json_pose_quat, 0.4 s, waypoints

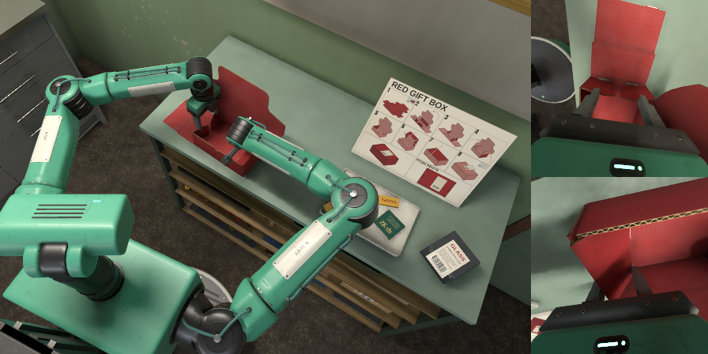R 631 -77 43, 42 -5 -91, 19 98 4, 45. L 640 111 81, 1 0 -100, 98 -20 1, 72. Base. Camera 32 -320 1060, 44 15 -88, 41 -91 5
{"right": {"position": [0.631, -0.077, 0.043], "rotation": [0.218, 0.097, 0.971, -0.002], "gripper": 0.045}, "left": {"position": [0.640, 0.111, 0.081], "rotation": [0.003, 0.775, 0.632, 0.004], "gripper": 0.072}, "base": [0.000, 0.000, 0.000]}

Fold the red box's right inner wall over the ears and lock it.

{"right": {"position": [0.635, -0.084, 0.032], "rotation": [0.256, 0.100, 0.961, -0.029], "gripper": 0.025}, "left": {"position": [0.638, 0.112, 0.070], "rotation": [-0.001, 0.773, 0.634, 0.002], "gripper": 0.073}}
